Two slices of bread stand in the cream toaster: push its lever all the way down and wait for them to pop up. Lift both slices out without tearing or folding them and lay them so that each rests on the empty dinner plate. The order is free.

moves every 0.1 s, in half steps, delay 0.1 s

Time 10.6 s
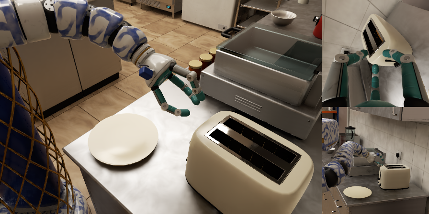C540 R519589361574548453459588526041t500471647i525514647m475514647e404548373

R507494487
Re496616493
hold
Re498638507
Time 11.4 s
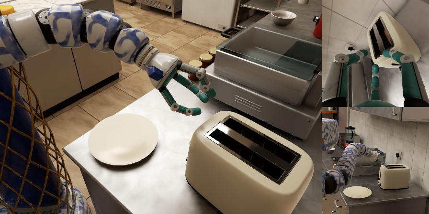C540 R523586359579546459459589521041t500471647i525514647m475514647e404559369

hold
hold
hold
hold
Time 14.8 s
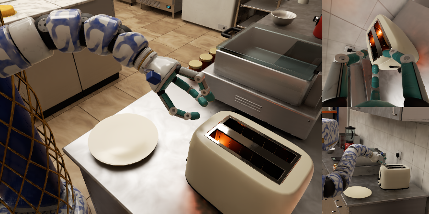C540 R522587357578546458460589522041t500471647i525514647m475514647e404564369

hold
hold
hold
hold
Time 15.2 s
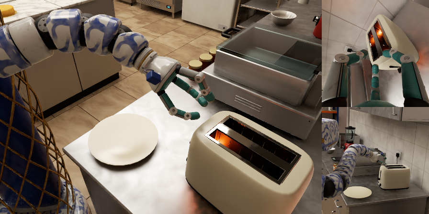C540 R522587357578546458460589522041t500471647i525514647m475514647e404564369

hold
hold
hold
hold
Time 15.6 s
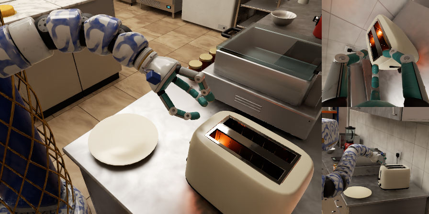C540 R522587357578546458460589522041t500471647i525514647m475514647e404564369

hold
hold
hold
hold
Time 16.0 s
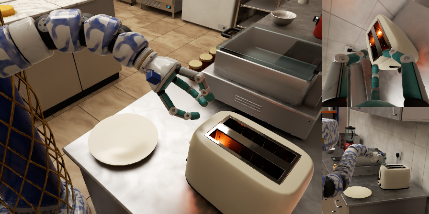C540 R522587357578546458460589522041t500471647i525514647m475514647e404564369

hold
hold
hold
hold
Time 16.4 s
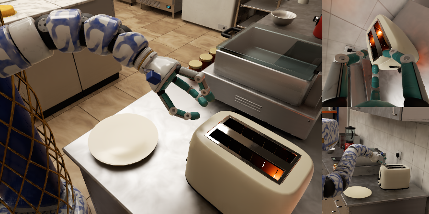C540 R522587357578546458460589522041t500471647i525514647m475514647e404564369

hold
hold
hold
hold
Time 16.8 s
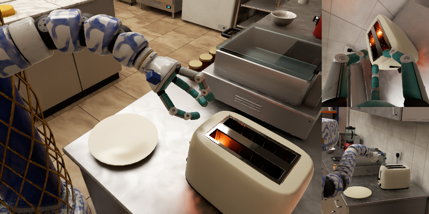C540 R522587357578546458460589522041t500471647i525514647m475514647e404564369

hold
hold
hold
hold
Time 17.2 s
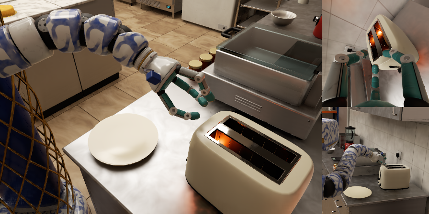C540 R522587357578546458460589522041t500471647i525514647m475514647e404564369

hold
hold
hold
hold
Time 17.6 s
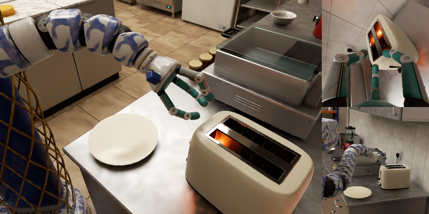C540 R522587357578546458460589522041t500471647i525514647m475514647e404564369

hold
hold
hold
hold
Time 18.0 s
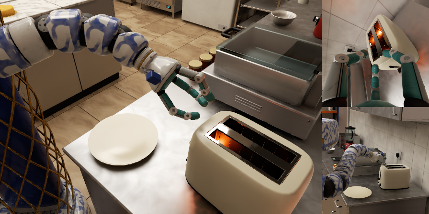C540 R522587357578546458460589522041t500471647i525514647m475514647e404564369

hold
hold
hold
hold
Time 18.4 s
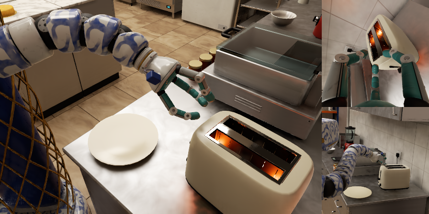C540 R522587357578546458460589522041t500471647i525514647m475514647e404564369

hold
hold
hold
hold
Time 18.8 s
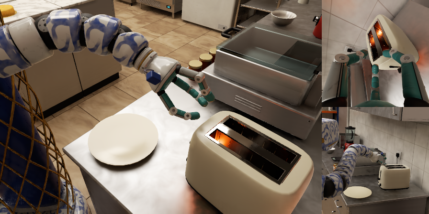C540 R522587357578546458460589522041t500471647i525514647m475514647e404564369

hold
hold
hold
hold
